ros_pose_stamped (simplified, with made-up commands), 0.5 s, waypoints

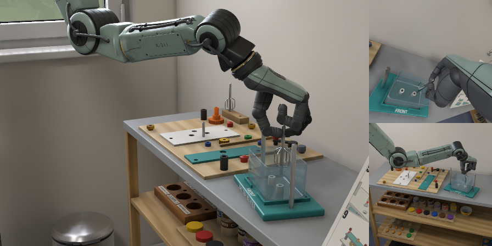R 531 -512 144, 6 -2 -100, 92 -40 7, 0, tips 22 45 128, 25 65 131, 8 54 76, -14 52 67. Camera 3 -1412 477, 31 91 -28, 94 -33 -1
pose: {position: {x: 0.5311, y: -0.5118, z: 0.1438}, orientation: {x: 0.836, y: 0.548, z: 0.020, w: 0.026}}
gripper: {position: 0.0000}
thumb: {thumb_x: 0.0217, thumb_y: 0.0450, thumb_z: 0.1284}
index: {index_x: 0.0251, index_y: 0.0655, index_z: 0.1305}
middle: {middle_x: 0.0081, middle_y: 0.0538, middle_z: 0.0759}
ring: {ring_x: -0.0137, ring_y: 0.0522, ring_z: 0.0674}

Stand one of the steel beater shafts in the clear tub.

pose: {position: {x: 0.5304, y: -0.5104, z: 0.1326}, orientation: {x: 0.836, y: 0.548, z: 0.020, w: 0.026}}
thumb: {thumb_x: 0.0275, thumb_y: 0.0700, thumb_z: 0.1124}
index: {index_x: 0.0299, index_y: 0.0434, index_z: 0.1147}
middle: {middle_x: 0.0082, middle_y: 0.0530, middle_z: 0.0765}
ring: {ring_x: -0.0137, ring_y: 0.0523, ring_z: 0.0674}
